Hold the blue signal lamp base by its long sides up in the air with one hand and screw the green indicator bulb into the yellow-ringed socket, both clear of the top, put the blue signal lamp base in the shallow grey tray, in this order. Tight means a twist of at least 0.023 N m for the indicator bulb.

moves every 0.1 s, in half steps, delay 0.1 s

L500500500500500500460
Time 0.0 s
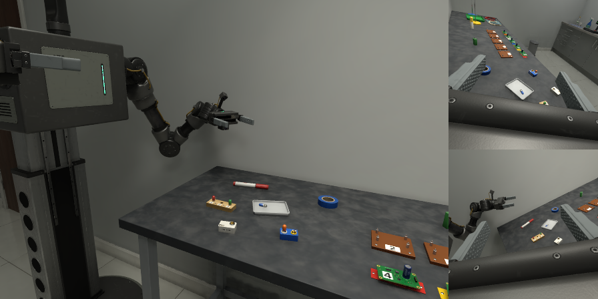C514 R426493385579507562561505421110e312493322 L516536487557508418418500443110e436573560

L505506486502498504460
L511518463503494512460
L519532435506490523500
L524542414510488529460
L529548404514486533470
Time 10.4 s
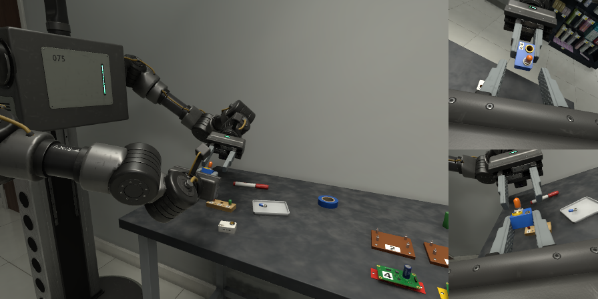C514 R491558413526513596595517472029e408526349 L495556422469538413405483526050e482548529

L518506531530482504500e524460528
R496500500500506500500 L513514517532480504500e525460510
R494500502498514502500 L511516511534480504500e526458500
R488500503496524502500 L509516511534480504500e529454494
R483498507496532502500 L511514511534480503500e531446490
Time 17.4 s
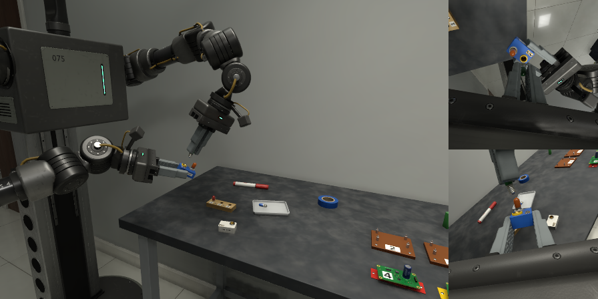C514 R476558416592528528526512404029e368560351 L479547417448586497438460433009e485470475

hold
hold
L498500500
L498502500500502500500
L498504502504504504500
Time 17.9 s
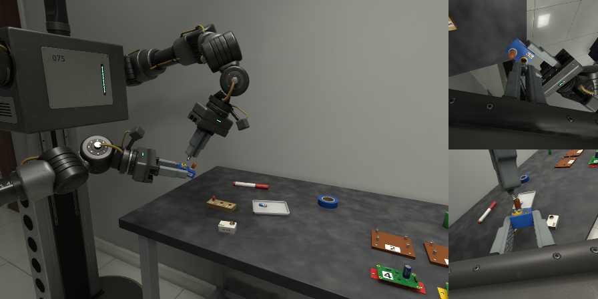C514 R476558416592528528525512404029e368560351 L479547417449586497438460433009e485470476

L496506500507506509500
L496508498511506509500
L494508496511506509500
L496506498509506511500
L496506500507506511500
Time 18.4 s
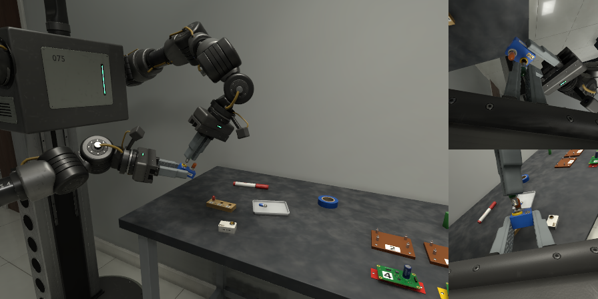C514 R476558416592528528525512404029e368560351 L478549417442582506437460433009e478472466

L496506502
L496508502
L496506500
L496506500
L496504500
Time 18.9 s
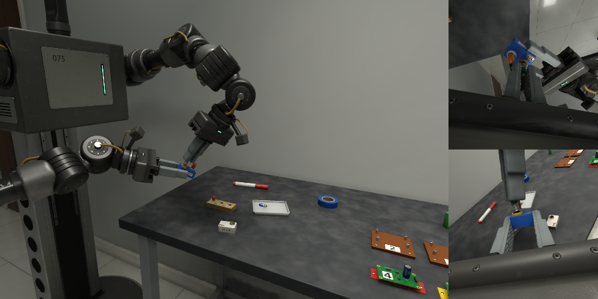C514 R476558416592528528526512404029e368560351 L477551417440579509437460433009e474474461

L498504500
L498504500
hold
L496504502
hold
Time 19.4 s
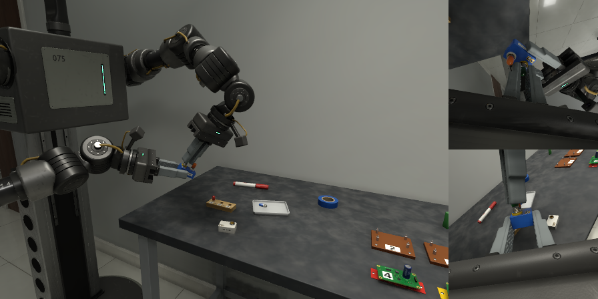C514 R476559416592528528526512404029e368560351 L476552416440579509437460433009e475475461

R500500500 L500500500
hold
hold
hold
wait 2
L500500502496496494500
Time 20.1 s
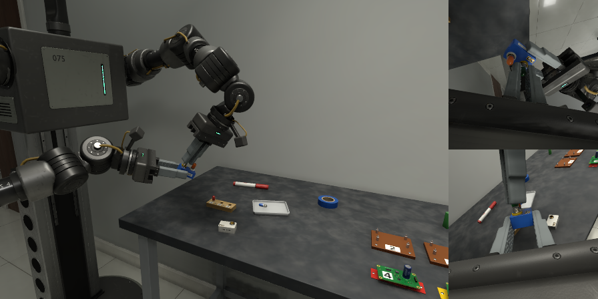C514 R476559416592528528526512404029e368560351 L476552416440579509437460433009e475475461

L500502502491492489500
L500500502487490487500e557490574
L502498502483496487500
L500496500473520490500
L498498500464550495500
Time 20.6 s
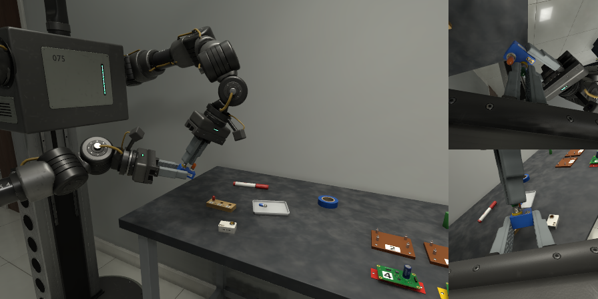C514 R476559416592528528526512404029e368560351 L476552417447585499437460434009e484473473

L498498498456572497500e502488506
L498500498450582496500
R500500500 L498500500448586496500
L500500504448586496500
L498498504448586496500
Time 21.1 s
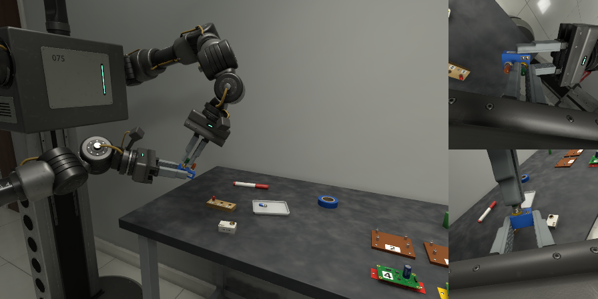C514 R476559416592528528526512404029e368560351 L476552416449586497414449501009e485469477

L498498502448586496500
L498500500448586498500
L498500500448586498500
L500500502452580496500
L500500502458570497500
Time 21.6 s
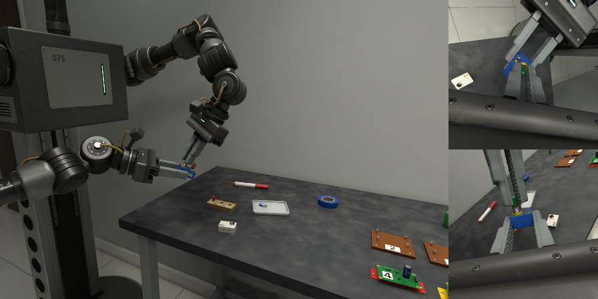C514 R476559416592528528525512404029e368560351 L476552416448585496447471580009e484463477

L500500502474544498500
hold
hold
L500500500500500500497
L500500502500500500497
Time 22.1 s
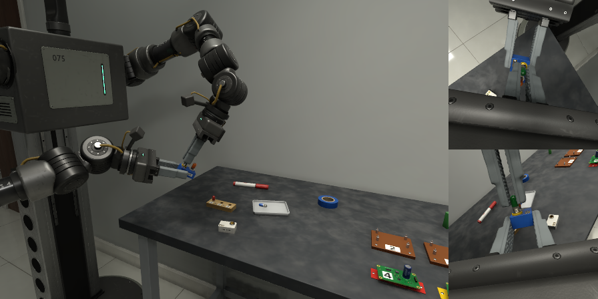C514 R476559416592528528525512404029e368560351 L476551417448585497476489597009e483461477

hold
L500500500500498500497
L500500500
hold
hold
L500500500500500498510
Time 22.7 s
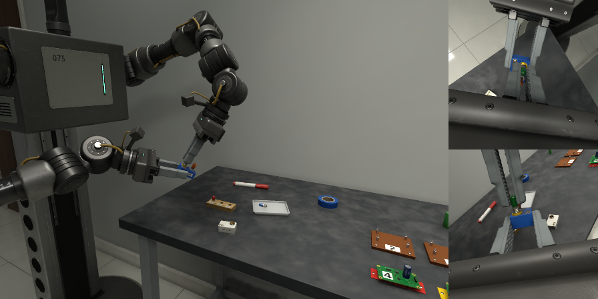C514 R476559416592528528526512404029e368560351 L476551417448585496476490596009e483461478

L500500500500500498505
hold
hold
L502496500
L508488501
L510486503508486501500
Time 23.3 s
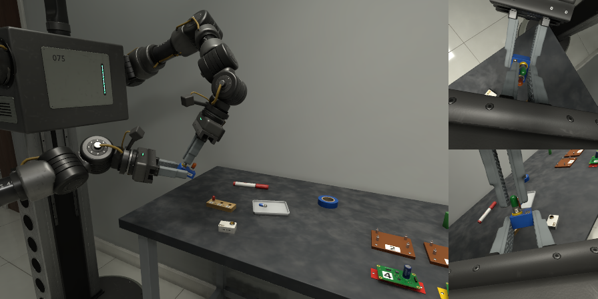C514 R476559416592528528525512404029e368560351 L476551417449586496476490596014e483461478

L506492502524462502500
L502498500540436503500
L500500498550418504500
L500500500554410504500
L500500500556408504500
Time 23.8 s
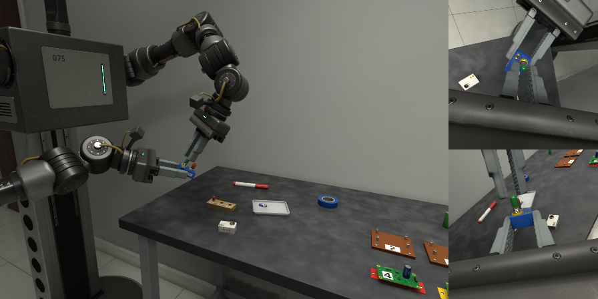C514 R476559416592528528525512404029e368560351 L477549417449586497441467573014e484462478

L500500502556408504500
L498500500556408504500
L500500500558406504500
L500500500558408504500
L500500500556408504500
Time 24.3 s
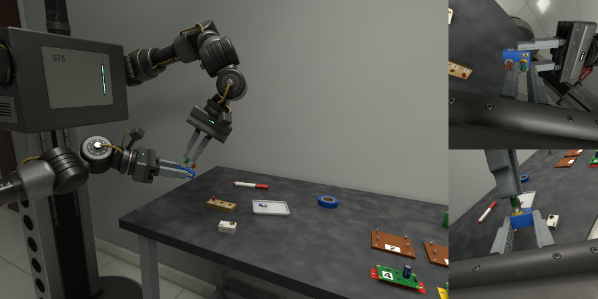C514 R476559416592528528525512404029e368560351 L477549417448585497416448484014e485468477

L498500500556408504500
L498500502556408504500e498510496
L498500502558406504500e498500498
L500498500556408504500e498494500
L500498500556406504500e500496502
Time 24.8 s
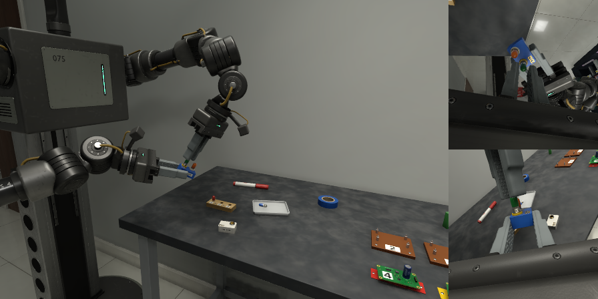C514 R476559416592528528526512404029e368560351 L477550417448585497465476409014e485472476

L500500500558406504500e500500500
L500500500558406504500e500504498
L500500500556408504500e500500500
L500500500556408504500e502500502
L500500502558408504500e500498500
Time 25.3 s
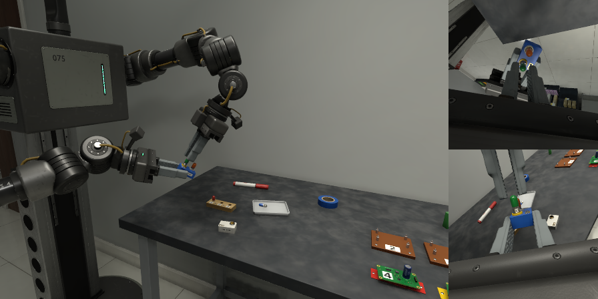C514 R476559416592528528525512404029e368560351 L477549417448585497546525415014e486472476

L498500502558406504500e500502500
L498500500556408504500e500502500
L500500500556406504500e500498502
L500498500556406504500e498496500
L500498500558406504500e500498500
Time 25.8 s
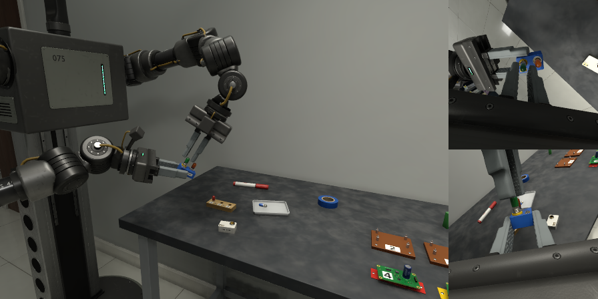C514 R476559416592528528525512404029e368560351 L477550417448585497585552495014e486472476

L500500500558406504500e500502498
L500500500558406504500e502504500
L500500500554412504500
L500500500548420504500e500510498
L498504500536442503500
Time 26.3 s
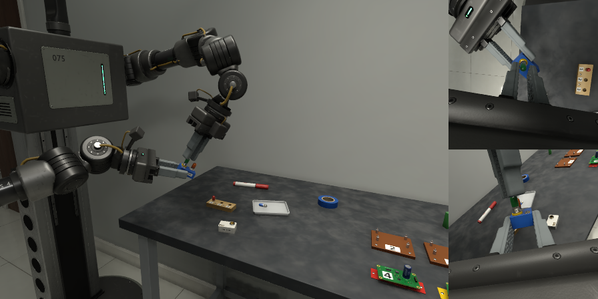C514 R476559416592528528525512404029e368560351 L477549417448585497550533580014e486473475

L494508502518470501500
L492510499
hold
hold
L500498500498502500494
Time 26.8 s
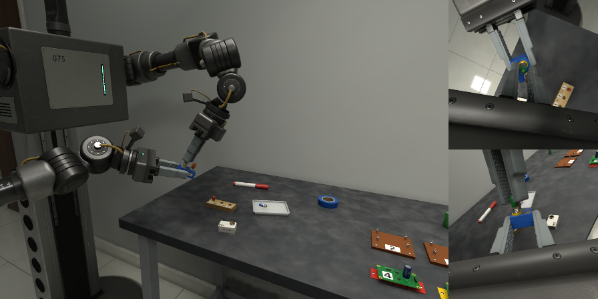C514 R476559416592528528526512404029e368560351 L476551417448585497526519595014e486476476

hold
L500500500500500500500
L500500500500500500497
hold
L500500500500500500497
L500500502498504500497
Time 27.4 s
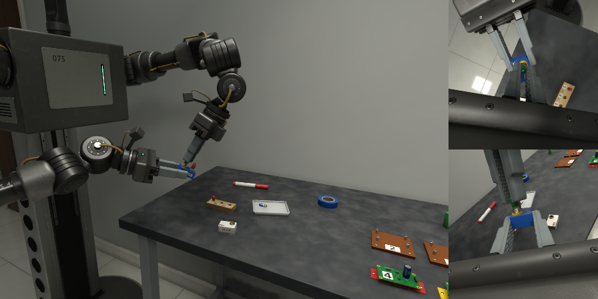C514 R476559416592528528525512404029e368560351 L476551417448585496526520594009e486476476

L500500502484526499497
L500500500468552498497
L500500500454576497497
L498500500446588496497
L498500500442594496497
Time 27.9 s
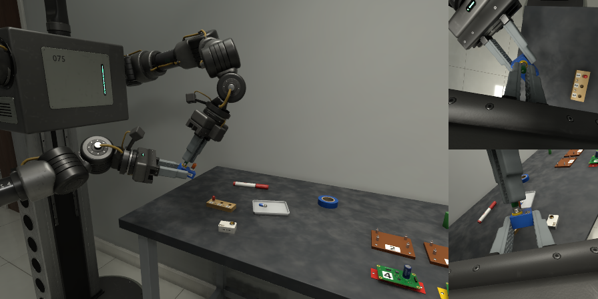C514 R476559416592528528525512404029e368560351 L477551417448585496555537575009e486473476

L500500500442596496497
L500500502442594494500
L500500500442594494500
L498500500442596496500e494470504
L500500500442596496500
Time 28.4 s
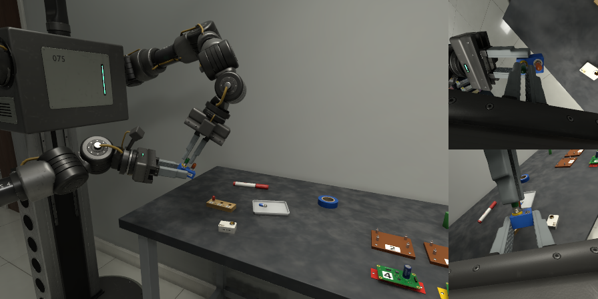C514 R476559416592528528526512404029e368560351 L476551417448585496585551485009e485467478

L498500500442594496500
L498500502442594496500
L500500502442594496497e496492498
L500500500442594496497e500500500
L500502500442594496497
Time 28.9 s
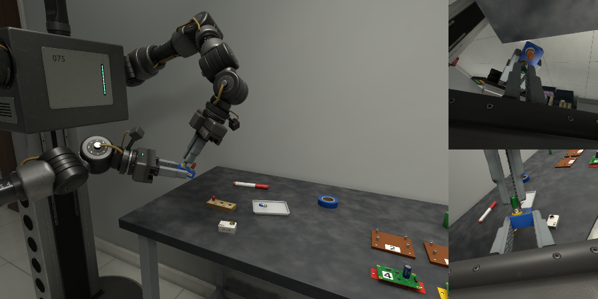C514 R475558416592528528526512404029e368560351 L476551417448585497535518408009e484462478

L500500500442596496500e500498500
L498500500442596496500e502504500
L498500500442594496497
L500502502442594496500e502500504
L500500502442594496500e502502502
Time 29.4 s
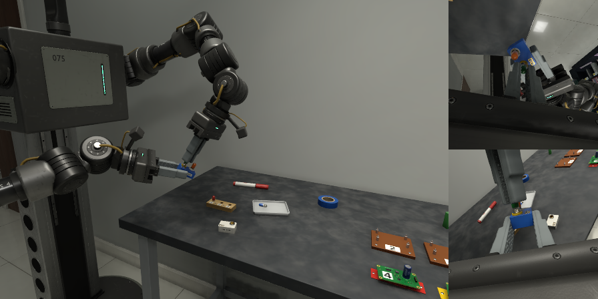C514 R475559416592528528526512404029e368560351 L476551417448585497454469417009e483462477

L500500500442596496497e502502502
L500500500442596496497e502504500
L498500500442596496500
L498500500442596498497e500498502
L498500502442596498500e502502502
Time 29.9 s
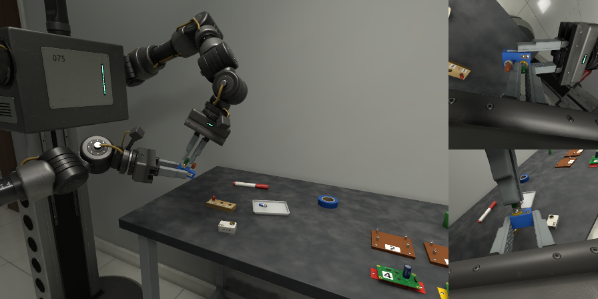C514 R476559416592528528526512404029e368560351 L476551417449586497414449502009e483462477

L500500502442596498500
L500500502442594496500e502500502
L500500502444594496500e502502502
L498500500448586496497
L500500500456574497497e498498498
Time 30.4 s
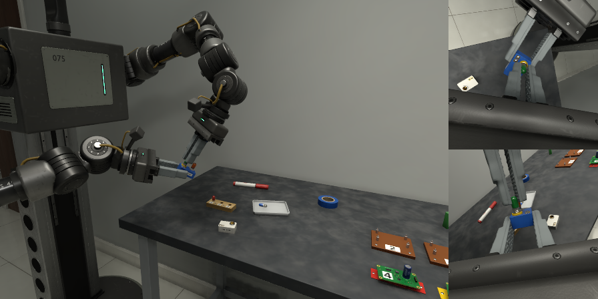C514 R476559416592528528526512404029e368560351 L476551417449586496454476585009e484462478

L498500500474544498497
L500500502490516501497
L500500502498502502497
L500500502500500500500
L498500500502500500497
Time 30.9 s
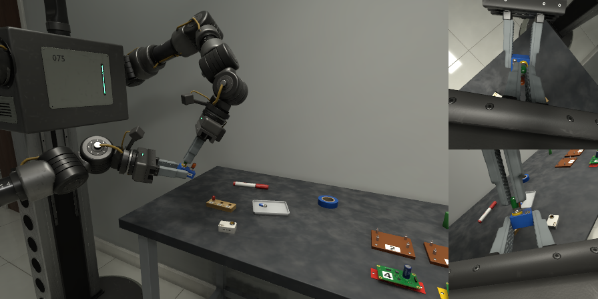C514 R476559416592528528526512404029e368560351 L476551417448585496486496599009e484461478

L498500500
L498500500500500500500
L500500502500500500497
L500500502500500500510
L500500502500500500506
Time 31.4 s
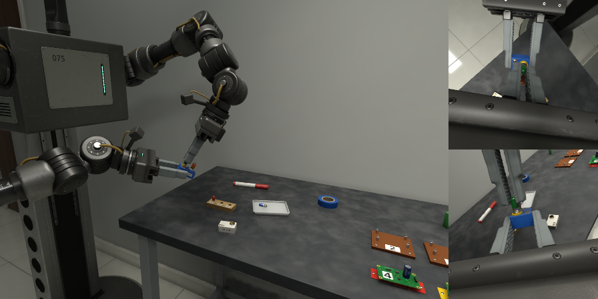C514 R475559416592528528526512404029e368560351 L476551417448585496486496599009e484461478

hold
hold
L502496500
L506490500
L508488501508486501500
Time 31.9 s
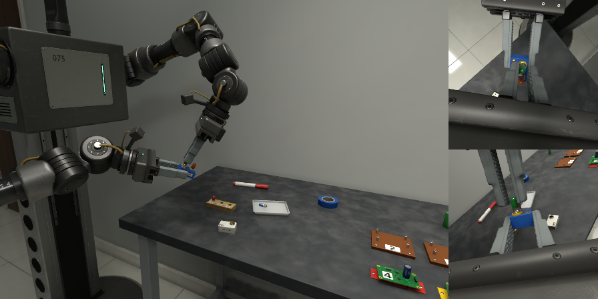C514 R476559416592528528525512404029e368560351 L476551417448585496486496599015e484461478

L504492500524460502500
L502496500540434503500
L500500500552418504500
L500500500556408504500
L500500500558406504500
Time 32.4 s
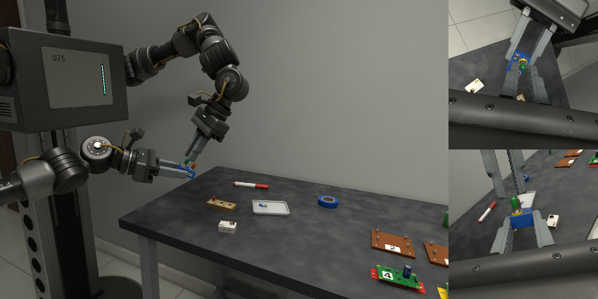C514 R476559416592528528525512404029e368560351 L477549417448585497448472581015e484463478

L500500500558404504500
L498500500558406504500
L498500500558406504500
L500500500558406504500
L500500500558406504500
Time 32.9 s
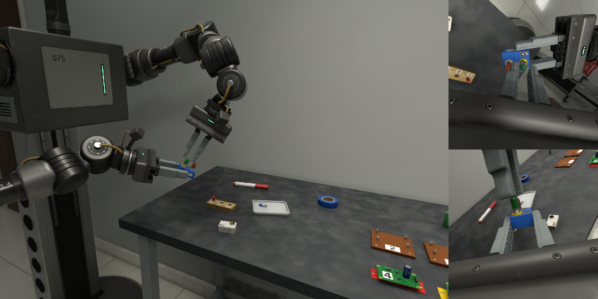C514 R476559416592528528525512404029e368560351 L477549417448585497416448484015e486470477

L498500500558406504500e500516494
L498500502558406504500e498506496
L500500502558404504500e496498498
L500500500560404504500e498498498
L500500500560404504500e498498498
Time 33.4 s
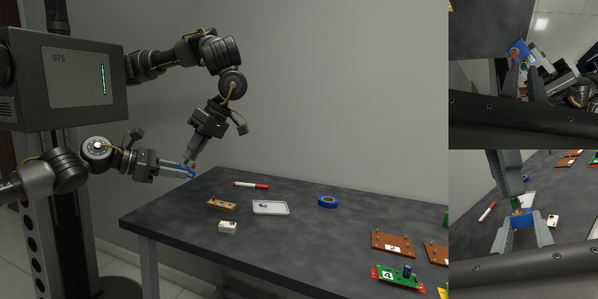C514 R476559416592528528525512404029e368560351 L477550417448585497460472413015e486472476

L500498500558404504500e500502500
L500500500558404502500e502502502
L500500500558404504500e500502500
L498500500558406504500e500498500
L500500500558404504500e500496502
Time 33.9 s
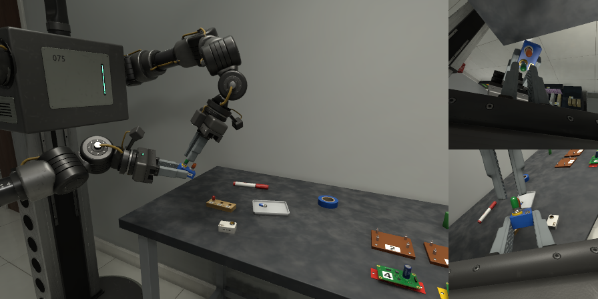C514 R476559416592528528526512404029e368560351 L477550417448585497542522412015e486473476

L500498500558404504500
L500498502558404504500e500502500
L500500502560404504500e500496500
L500500502558406504500e498494500
L498500500558406504500e500500500
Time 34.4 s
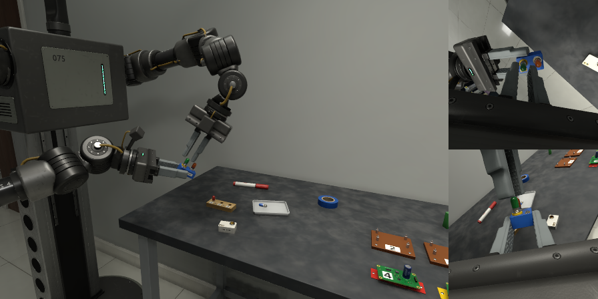C514 R476559416592528528525512404029e368560351 L477549417448585497585552494015e486472476

L500500500558404504500e500502500
L500500500558404504500e502504500
L500500500554410504500
L500500500548420504500e500506498
L496504500534442503500
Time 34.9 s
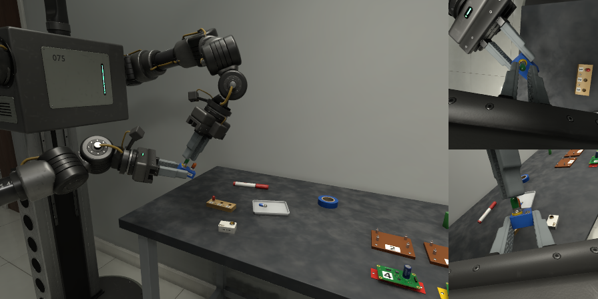C514 R476559416592528528526512404029e368560351 L477549417448585497544530585015e486474476

L492510499518470501500
L492512499
hold
hold
L498500500500500500494
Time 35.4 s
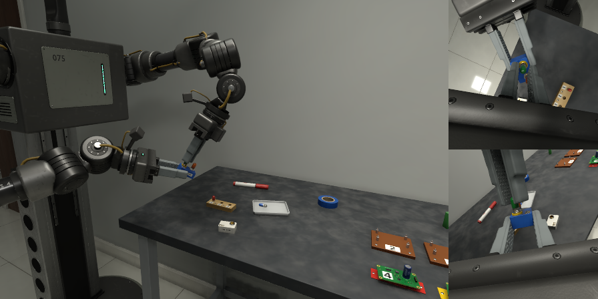C514 R476559416592528528525512404029e368560351 L476551417448585497526520595015e486476476

hold
L500500502500500500496
hold
L500500500496506500500
L500500500484528499497
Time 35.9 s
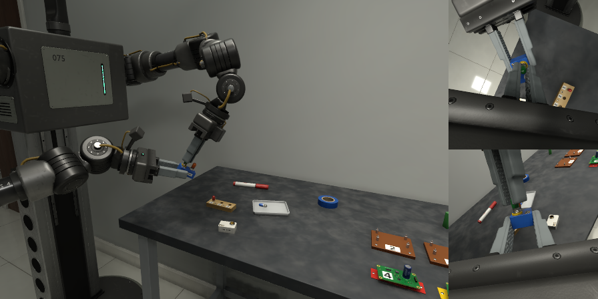C514 R476559416592528528526512404029e368560351 L476551417448585496526520595009e486476476

L500500500468552498497
L500500500454574497497
L500500502446588496497
L500500502442596496497e496468506
L500500500442596496497
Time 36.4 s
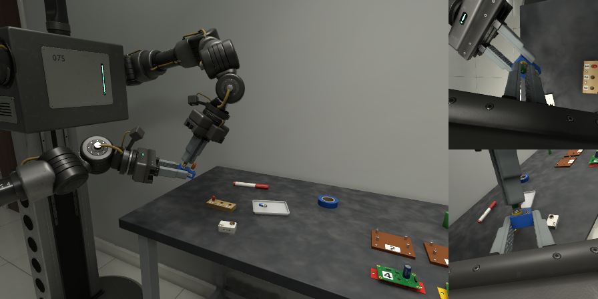C514 R476559416592528528526512404029e368560351 L476552417448585496567543561009e486472477

L498500500442596496497
L498498500442594496497
L500500502442594496497
L500500502442596496500
L500500502442596494500
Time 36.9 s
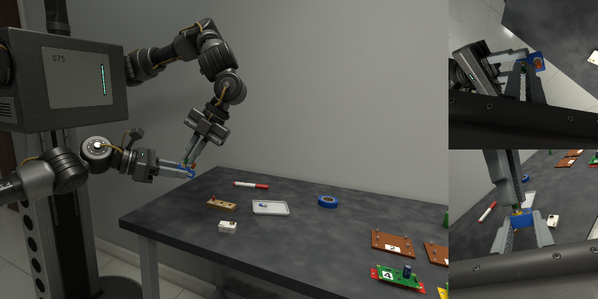C514 R475559416592528528526512404029e368560351 L476552417447585497581548466009e485466478

L498500500440596496497
L498500500442594496497e498492500
L500500500442594496500e500500500
L500500500442594496500e500502500
L500500502442596496500e500502500
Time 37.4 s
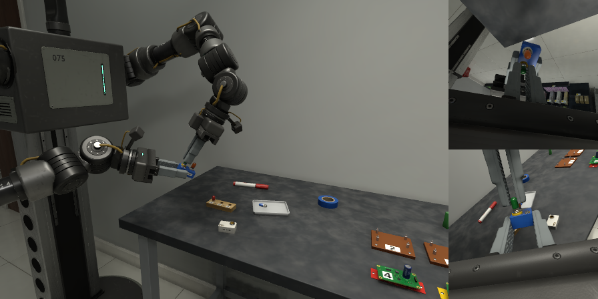C514 R475559416592528528526512404029e368560351 L476552417448585497512503401009e484462478

L500500502442596496500
L498500502442596496497e500498500
L498500502442596496500
L500500502442596496500e502504500
L500500502442596496500
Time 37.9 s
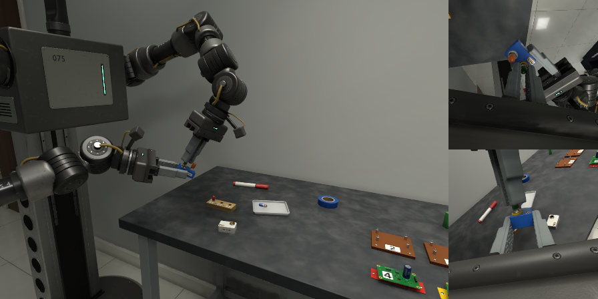C514 R475559416592528528526512404029e368560351 L476552417448586497441461429009e483462477

L500500502442596498500e502504502
L500500502442596498500e502506500
L498500502442596496500e502504500
L500500502442596496500
L498500502442596496500e498498498
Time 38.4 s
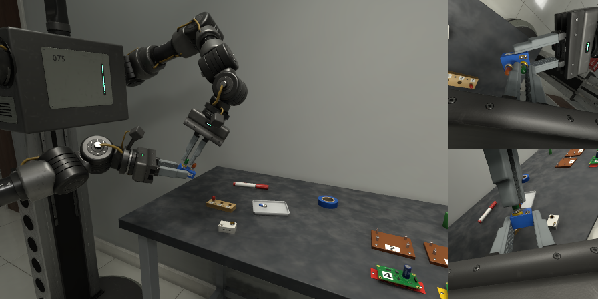C514 R476559416592528528526512404029e368560351 L476552417449586496418452532009e484462478

L498500502442596496500e500504498
L500500502442596496500e502506500
L500500502448586498500
L500500502456574497500
L500500502474544498500
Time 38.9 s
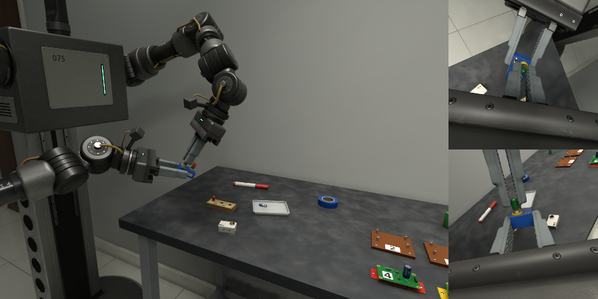C514 R476559416592528528526512404029e368560351 L476552417448585496467485593009e484462478

hold
hold
hold
L500500502502500500510
L500500502502500500505
hold
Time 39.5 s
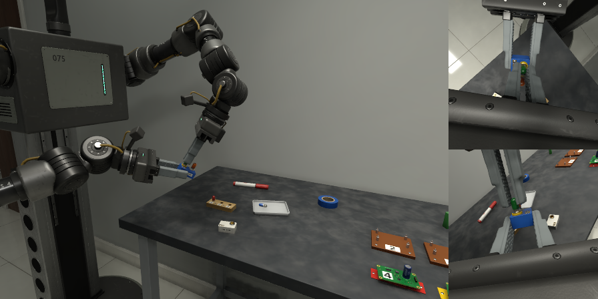C514 R476559416592528528526512404029e368560351 L476552417448585496486496599009e483461478

hold
L502494500
L508486499
L508484499508486501500
L504490500524460502500
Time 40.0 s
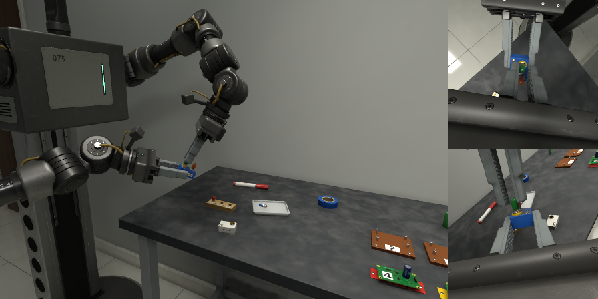C514 R476559416592528528525512404029e368560351 L477551417448585497486495599014e483460478

L502498500540434503500
L502500500550418504500
L500500500556410504500
L498500500558406504500
L498500500558406502500
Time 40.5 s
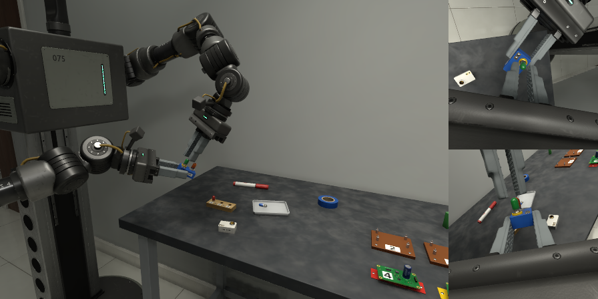C514 R476559416592528528525512404029e368560351 L477550417448585497436464568014e484463478

L500500502558406504500
L500500500558406504500
L500500500558404504500
L498500500558404504500
L500500502558406504500
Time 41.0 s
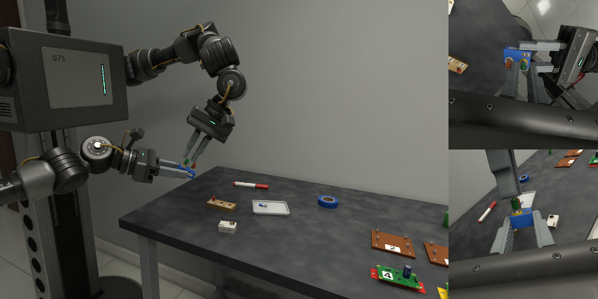C514 R476559416592528528525512404029e368560351 L477550417448585497418449474014e486469477

L500500502558406504500e498512494
L498500500560406504500e498500496
L498498500558406504500e498498498
L500498500558404504500e498502498
L500500500558406504500e500504498
